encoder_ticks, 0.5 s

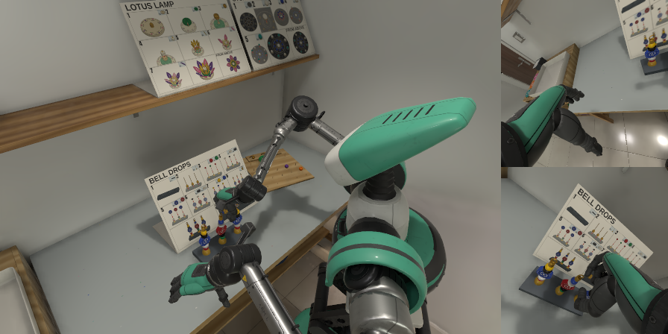R joints 128 18 -115 110 73 -88 122, 498 -31 172, 10 -4 -99, 85 -51 11, 14, tips 18 26 106, 18 67 108, 6 44 74, -10 40 66, -22 39 59. L joints 51 98 -25 136 81 -71 45, 415 299 231, -1 0 -100, -100 0 1, 96, tips 15 12 123, 21 -106 124, 4 -106 125, -13 -107 122, -28 -104 102. Torso joints 222. Base. Camera 180 654 883, 26 -78 -56, -95 -31 0
3501,2248,743,3297,2878,1049,3434,14,18,26,106,18,67,108,6,44,74,-10,40,66,-22,39,59,2628,3163,1758,3597,2970,1243,2564,96,15,12,123,21,-106,124,4,-106,125,-13,-107,122,-28,-104,102,222,0,0,2048

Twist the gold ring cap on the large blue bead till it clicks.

3475,2240,727,3293,2852,1060,3452,14,18,26,106,18,68,108,6,44,73,-10,40,66,-21,39,59,2627,3161,1759,3596,2969,1242,2564,96,15,12,123,21,-106,124,4,-106,125,-13,-107,122,-28,-104,102,222,0,0,2048
